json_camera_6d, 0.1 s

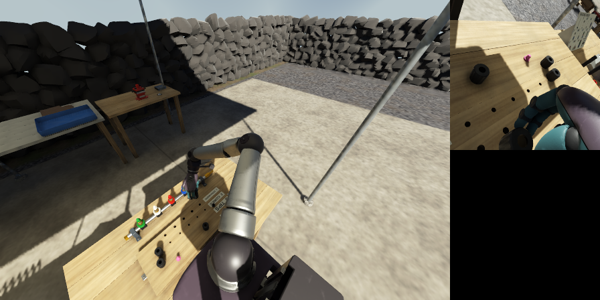R -173 252 864, 1 74 68, -26 66 -71, 27, tips 15 24 124, 24 66 125, 6 66 125, -9 40 59, -21 40 53. Base. Camera 886, 0 -74 -68
{"arm": {"position": [-0.173, 0.252, 0.864], "rotation": [0.966, 0.165, -0.198, -0.258, 0.657, -0.709], "gripper": 0.027, "thumb": [0.015, 0.024, 0.124], "index": [0.024, 0.066, 0.125], "middle": [0.006, 0.066, 0.125], "ring": [-0.009, 0.040, 0.059], "little": [-0.021, 0.040, 0.053]}, "base": [0.000, 0.000, 0.000]}

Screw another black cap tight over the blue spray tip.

{"arm": {"position": [-0.223, 0.214, 0.883], "rotation": [0.999, 0.023, -0.044, -0.048, 0.677, -0.734], "gripper": 0.012, "thumb": [0.016, 0.040, 0.121], "index": [0.022, 0.057, 0.123], "middle": [0.006, 0.058, 0.123], "ring": [-0.010, 0.041, 0.057], "little": [-0.021, 0.041, 0.052]}, "base": [0.000, 0.000, 0.000]}
